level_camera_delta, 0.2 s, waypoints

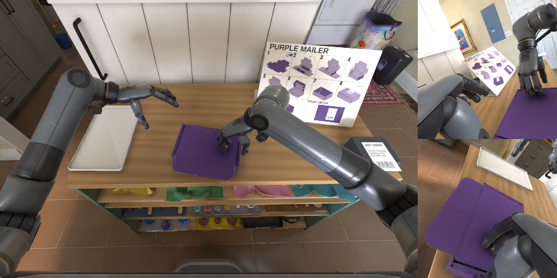R 87 531 360, 15 98 -14, -91 19 38, 45, tips 17 16 124, 26 77 125, 6 78 124, -15 77 121. L -158 441 439, 48 88 -7, -77 38 -51, 96, tips 17 13 122, 29 -106 123, 6 -107 124, -18 -106 121. Base. Head 0 53. Camera 1465, 0 80 61, 100 0 0

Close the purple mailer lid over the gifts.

R499503499503500499501t500500500i500502500m500501500r500500500 L501494507500501518500t500500500i500500500m500500500r500500500
